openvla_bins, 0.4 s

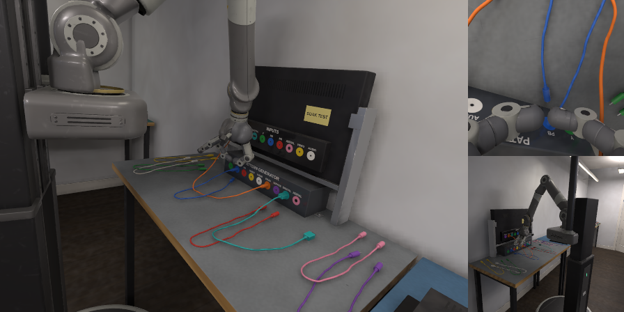R -7 21 945, -12 83 54, -86 -36 37, 3, tips 0 -14 158, 30 125 157, 0 12 160, -30 122 159. Base. Camera 391, 11 -95 -28

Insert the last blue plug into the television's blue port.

115 149 149 128 128 128 5 128 128 128 128 128 128 128 128 128 128 129 127 128 128 128
